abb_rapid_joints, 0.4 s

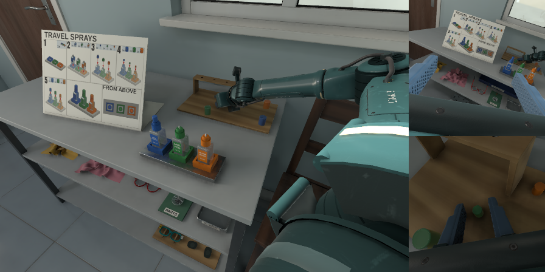R joints 100 78 -122 89 -140 33 70, 558 -560 26, 72 -30 -63, -39 -92 0, 34. L joints 5 34 54 134 -74 83 -16, 342 312 284, 71 -70 -7, -70 -71 3, 110. Torso joints 253. Base. Head -41 40. Camera 93 -56 431, 58 -50 -64, -66 -75 0
T_ROB_R: MoveAbsJ [99.8,77.9,-122.2,89.5,-139.7,32.7,69.8], vmax, fine, tool0;
T_ROB_R: g_MoveTo 33.9;
T_ROB_L: MoveAbsJ [5.2,34.0,53.6,134.4,-73.5,83.4,-15.8], vmax, fine, tool0;
T_ROB_L: g_MoveTo 110.0;
Set_torso [253.1];
Set_base [0.0,0.0,0.0];
Set_head [-41.3,40.1];

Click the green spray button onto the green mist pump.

T_ROB_R: MoveAbsJ [99.9,78.0,-122.1,89.5,-139.7,32.8,69.7], vmax, fine, tool0;
T_ROB_R: g_MoveTo 0.0;
Set_base [0.0,0.1,0.0];
